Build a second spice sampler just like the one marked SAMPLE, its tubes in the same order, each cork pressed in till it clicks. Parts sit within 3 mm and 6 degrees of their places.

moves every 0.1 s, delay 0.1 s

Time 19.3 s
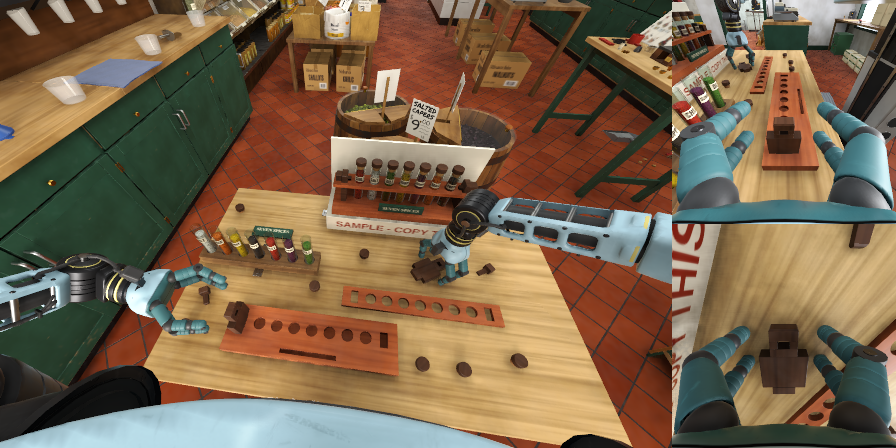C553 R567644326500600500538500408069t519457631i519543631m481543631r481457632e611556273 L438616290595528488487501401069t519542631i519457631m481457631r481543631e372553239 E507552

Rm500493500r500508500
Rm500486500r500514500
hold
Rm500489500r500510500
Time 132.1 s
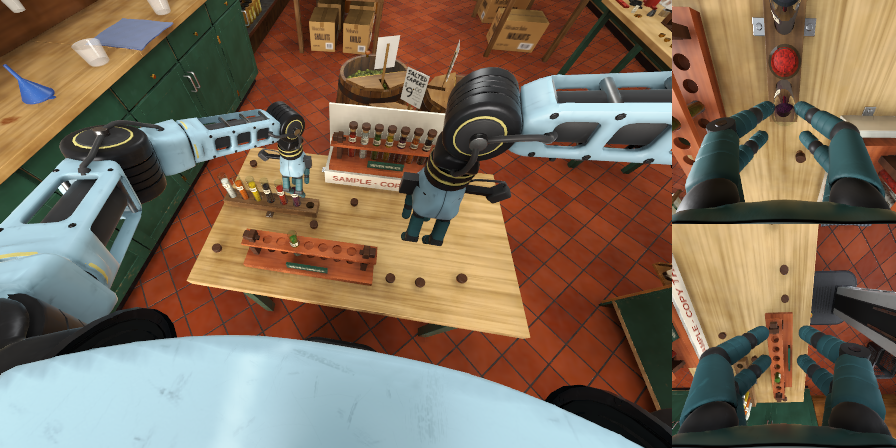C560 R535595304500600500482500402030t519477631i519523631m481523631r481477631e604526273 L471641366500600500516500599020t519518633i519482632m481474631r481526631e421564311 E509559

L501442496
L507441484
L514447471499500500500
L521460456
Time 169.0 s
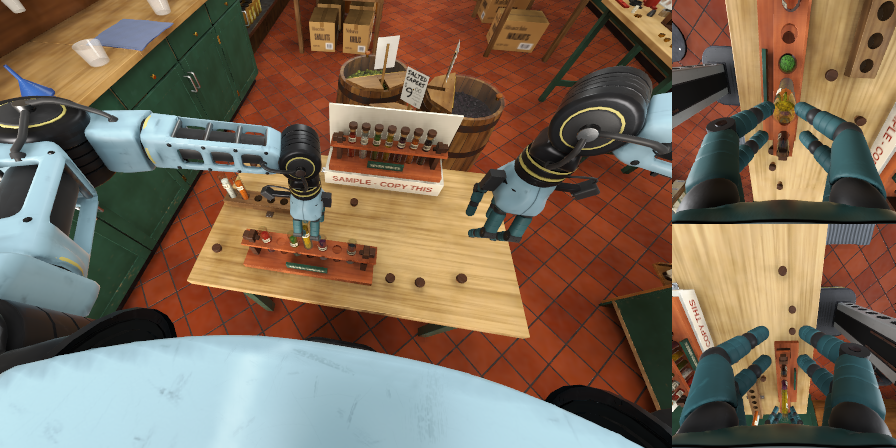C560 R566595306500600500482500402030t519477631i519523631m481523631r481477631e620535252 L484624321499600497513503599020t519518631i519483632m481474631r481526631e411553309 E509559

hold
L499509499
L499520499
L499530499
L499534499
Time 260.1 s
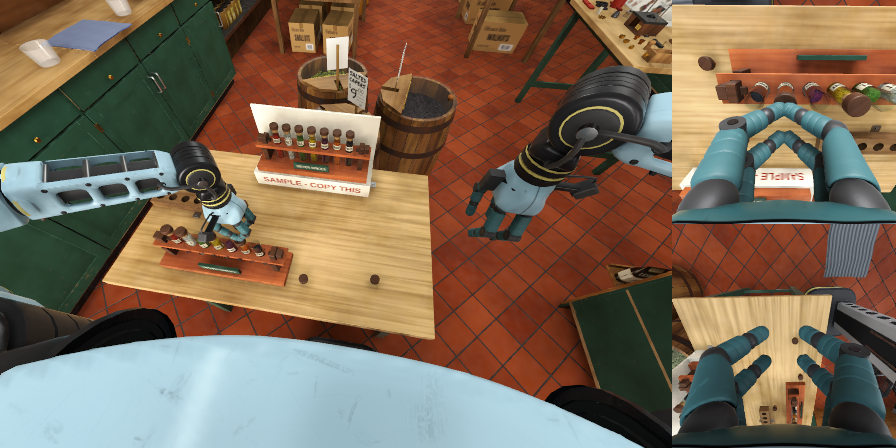C560 R566595306500600500482500402030t519477631i519523631m481523631r481477631e620535253 L439632323500600499401501517000t518505630i519495630m481495631r481505631e380554280 E509559

L514486496501503500500t500511500i500491500m500491499r500509499
L531482492501506500500t500515501i500484501m500484500r500516500
L549489487501508500500
L561498485501510500500t500508501e531501544
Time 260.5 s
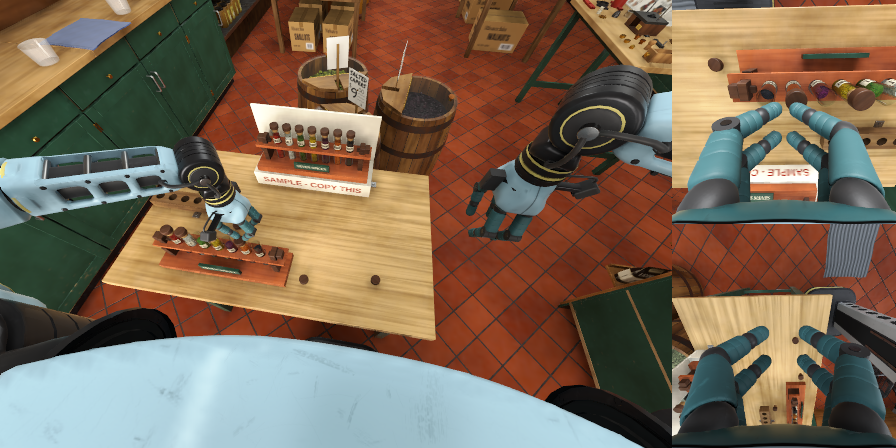C560 R566595306500600500482500402030t519477631i519523631m481523631r481477631e621535252 L444629321500600500402500520013t518516630i519487630m481487630r481514630e382553280 E509559

L568508484500511500500r500504501e539505550
L570512483500511499500e548507551
L571513483500511499500e555510549
L571514482500511499500e560511545
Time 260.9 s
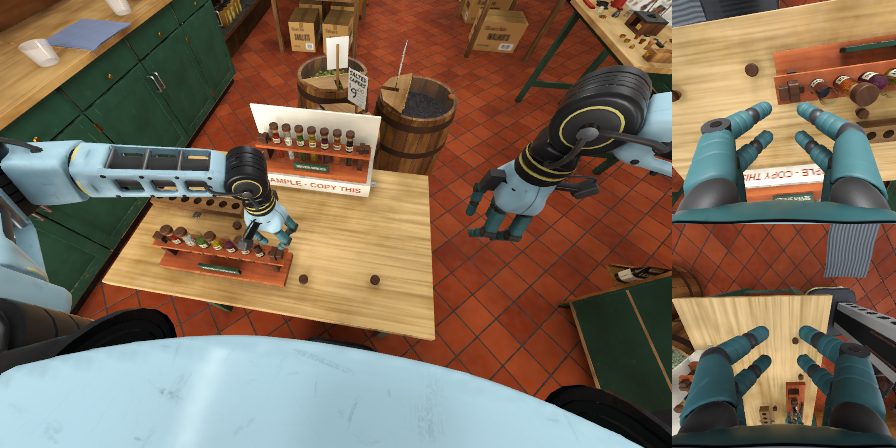C560 R566595306500600500482500402030t519477631i519523631m481523631r481477631e620535252 L465631316500600500405500531025t518521631i519479631m481479631r481521631e392554295 E509559

L571514482500511499500
L571514482500511499500
L571514482500511499500
L571515483500511499500
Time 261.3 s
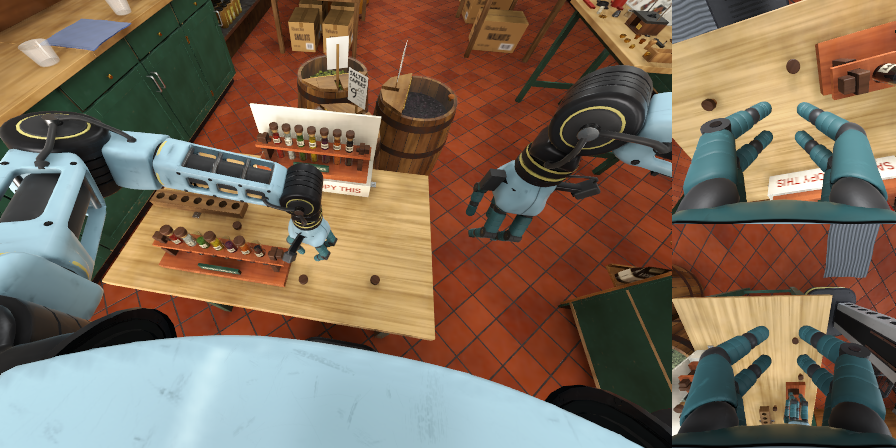C560 R566595306500600500482500402030t519477631i519523631m481523631r481477631e620535252 L487635311499600500410500543025t518521631i519479631m481479631r481521631e412558309 E509559

L571517483500511499500
L570519483500511499500e572517507
L567525483501511499500
L562530484501511499500
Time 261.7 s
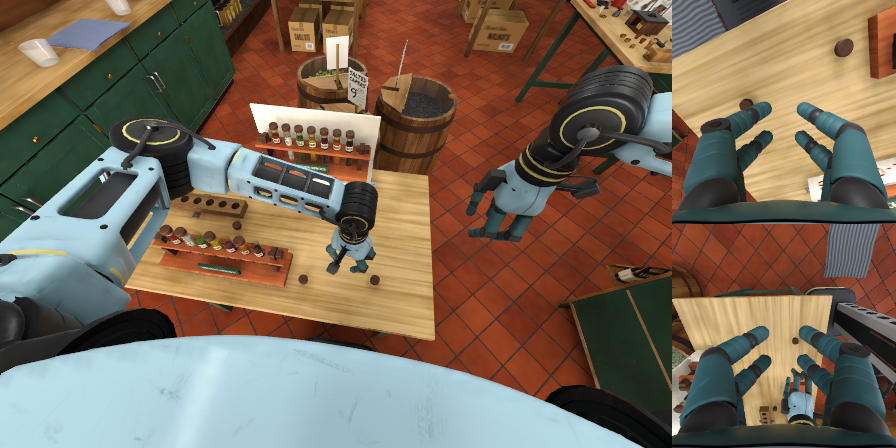C560 R566595306500600500482500402030t519477631i519523631m481523631r481477631e620535252 L510641306499600499415499553025t518521631i519479631m481479631r481521631e434564314 E509559

L549535488501510499500
L535535491500508498500
L519530495
L508522498
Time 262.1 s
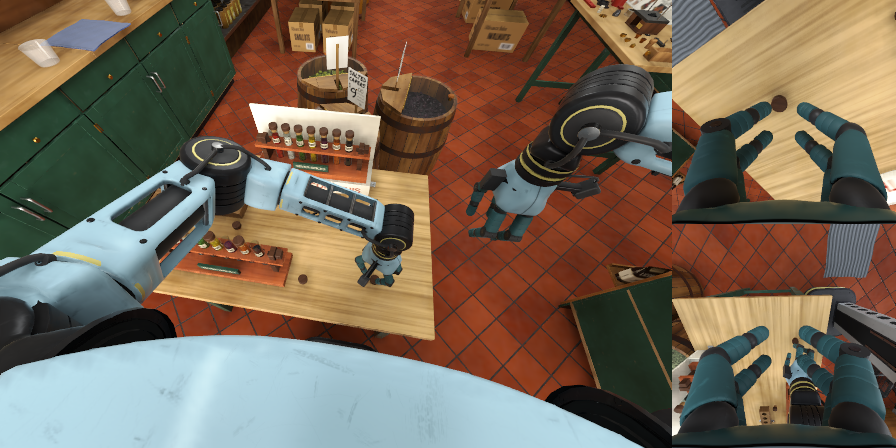C560 R566595306500600500482500402030t519477631i519523631m481523631r481477631e619535252 L525651302499600499421499562025t518521631i519479631m481479631r481521631e453570311 E509559

L501513499501501499500
L499507499
hold
hold
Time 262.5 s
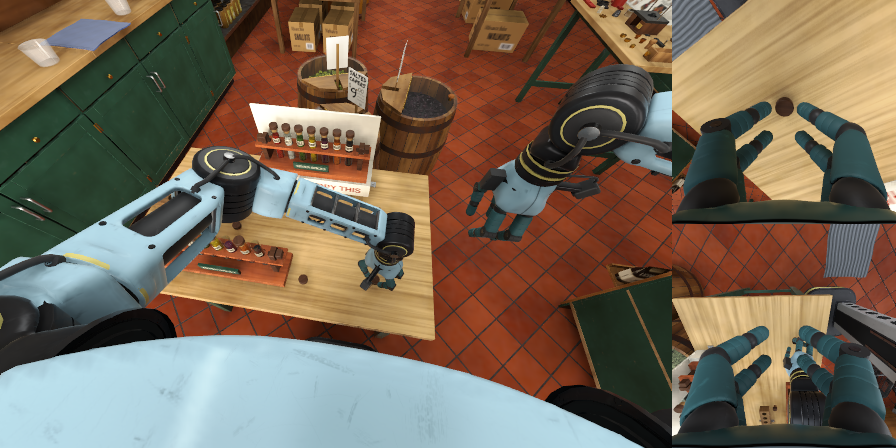C560 R566595306500600500482500402030t519477631i519523631m481523631r481477631e620535252 L527656302500600500422500563025t518521631i519479631m481479631r481521631e456574310 E509559

hold
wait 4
L498500500
hold
hold
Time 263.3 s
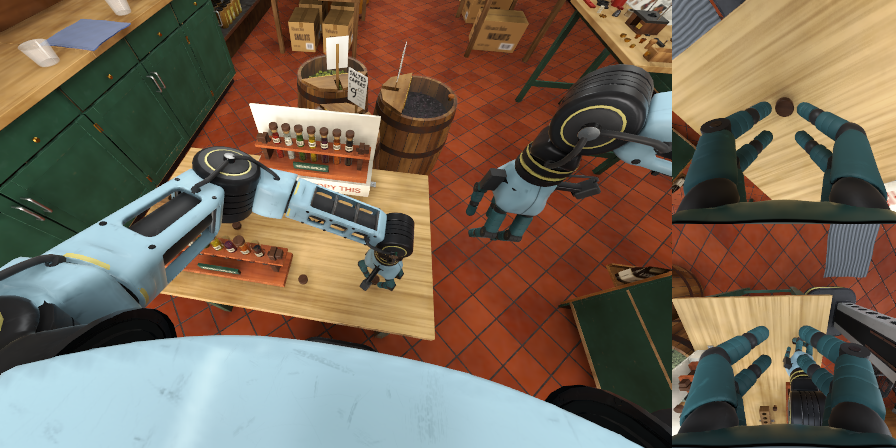C560 R566595306500600500482500402030t519477631i519523631m481523631r481477631e620535252 L527656302500600500422500563025t518521631i519479631m481479631r481521631e456574310 E509559

hold
L499499499
hold
L499500499t500496500i500505500m500505500r500495500
L499506499
L498513499500501499500t500496500i500505500r500495500
L498520498t500496500i500505500m500505500r500495500
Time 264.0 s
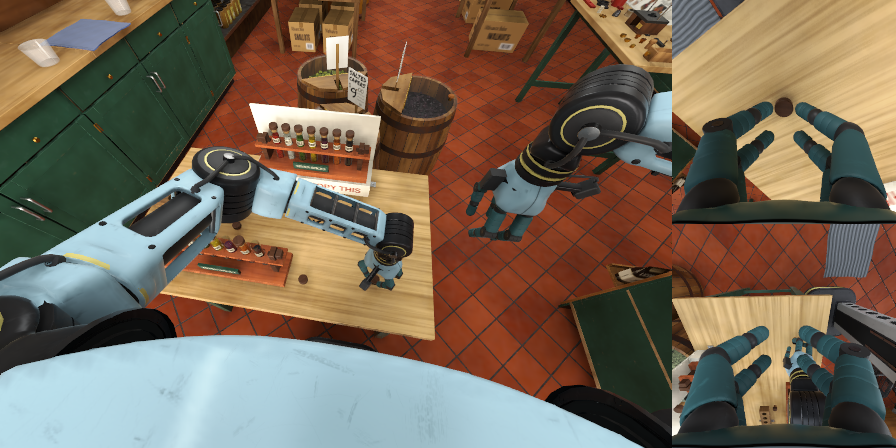C560 R566595306500600500482500402030t519477631i519523631m481523631r481477631e620535252 L526657302500600500422500563020t518518631i519482631m481482631r481518631e455574310 E509559

L498523498t500496500i500505500m500505500r500495500
L498521498t500496500i500505500m500505500r500495500
L498516499t500496500i500505500m500505500r500495500
L499511499t500496500i500505500m500505500r500495500
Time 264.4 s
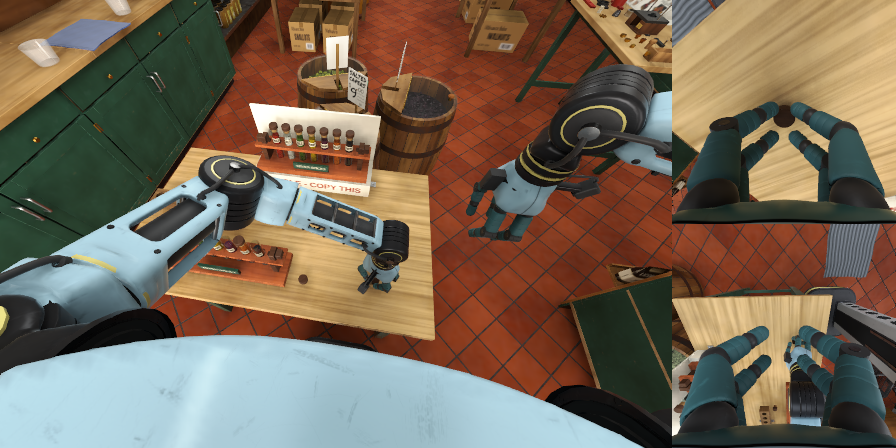C560 R566595306500600500482500402030t519477631i519523631m481523631r481477631e620535252 L526663302500600500423500564010t518514631i519487631m481487631r481513631e456577308 E509559

L499507499t500496500i500505500m500505500r500495500
Lt500496500i500505500m500505500r500495500
Lt500496500i500504500m500505500r500495500
Lt501500500i500501499m500501499r500498499
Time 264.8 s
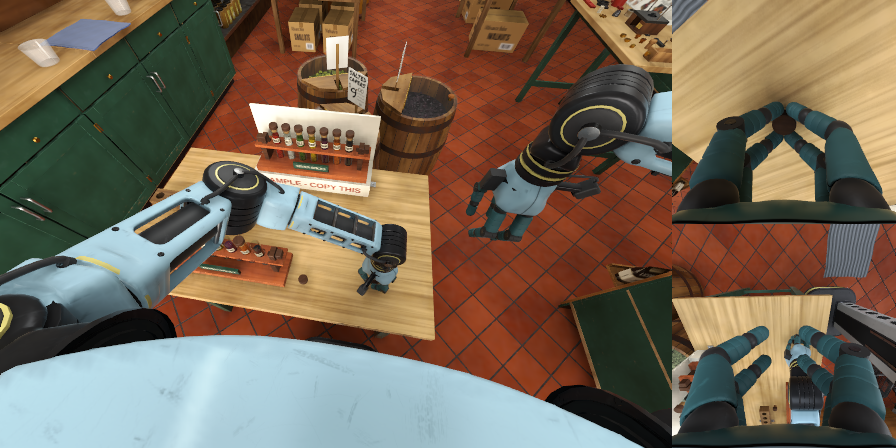C560 R566595306500600500482500402030t519477631i519523631m481523631r481477631e620535252 L526666302500600500423501564001t518509631i519493631m481492631r481508631e457579307 E509559

Lt500492497i500513494m500513494r500486494
Lt500484492i500524486m500524486r500475485
Lt500479489i500531480m500531480r500469479
Lt500481489i500529480
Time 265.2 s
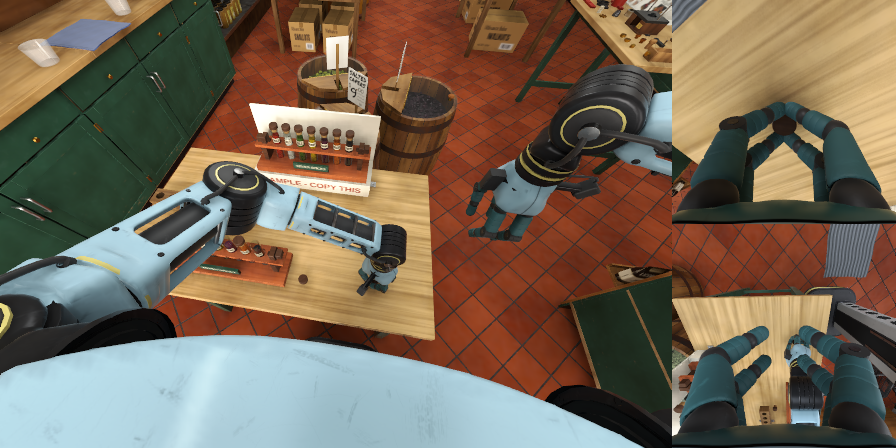C560 R566595306500600500482500402030t519477631i519523631m481523631r481477631e620535252 L526667302500600500423501564000t519507630i519495630m481494631r481505631e457579307 E509559

hold
hold
L499494500
L497487500
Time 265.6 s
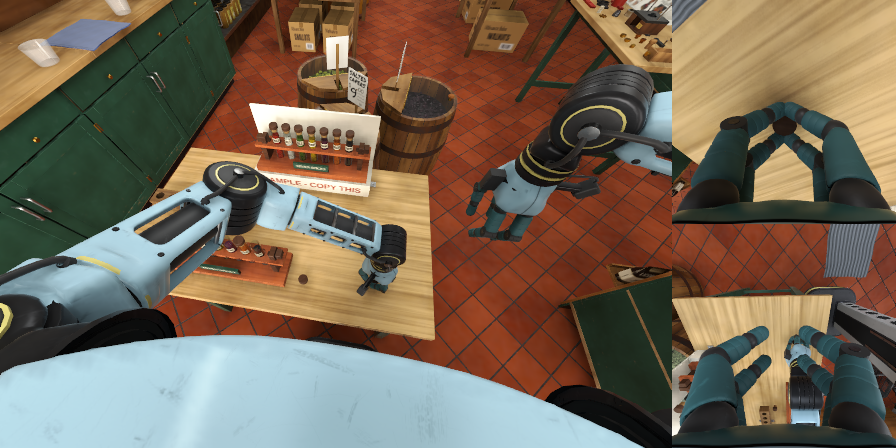C560 R566595306500600500482500402030t519477631i519523631m481523631r481477631e620535252 L526667302500600500423501564000t519506630i519496630m481495630r481505631e457579307 E509559

L489476502500497500500
L478467505500494500500
L464464509500492500500
L451465513500490500500e451475513
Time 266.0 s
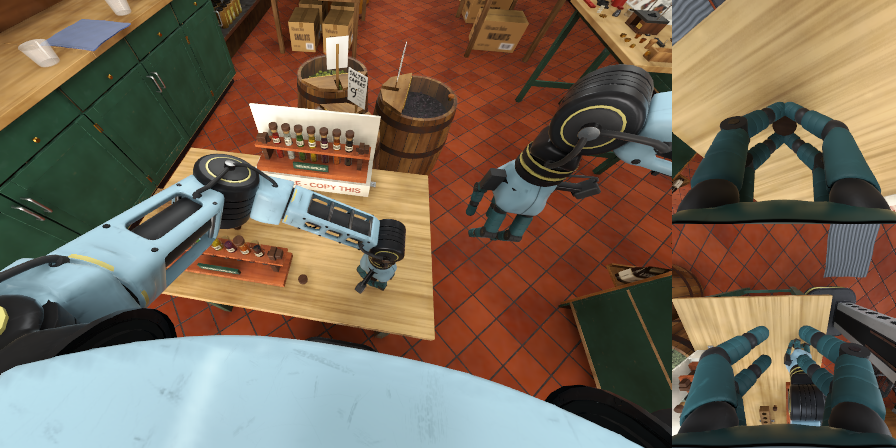C560 R566595306500600500482500402030t519477631i519523631m481523631r481477631e619535252 L524661302501600500421501562000t519506630i519496630m481495630r481505631e453576309 E509559

L443468514500489500500e444473510
L439470515500489501500
L438471515500489501500
L438471515499489501500
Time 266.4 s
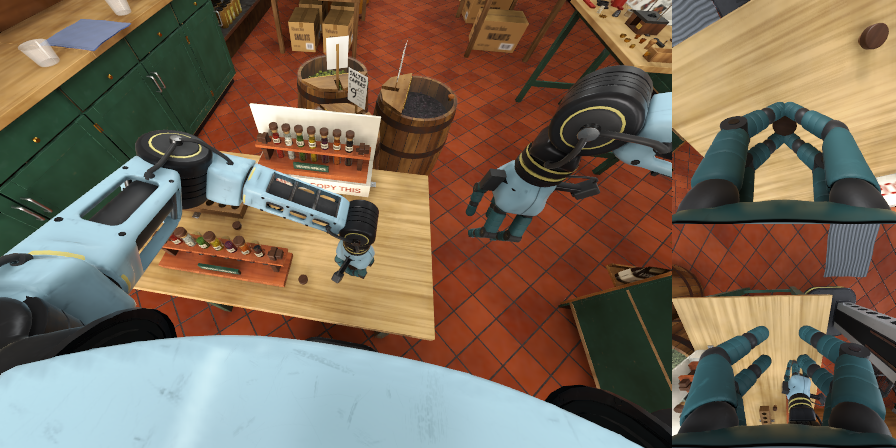C560 R566595306500600500482500402030t519477631i519523631m481523631r481477631e620535252 L508650307501600501415501553000t519506630i519496630m481495630r481505631e436568313 E509559

L438471515499489501500
L438471515499489501500
L438471515500488501500
L438472515500488501500
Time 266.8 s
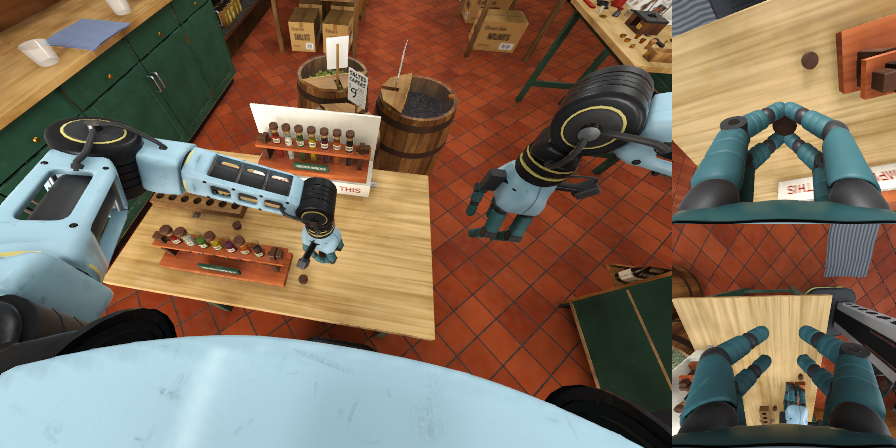C560 R566595306500600500482500402030t519477631i519523631m481523631r481477631e620535252 L489641312501600500409501542000t519506630i519496630m481495630r481505631e416561310 E509559

L438472515500489501500e445480467
L438472516499489501500e450481464
L437473516499489501500e453483460
L439475515499489501500
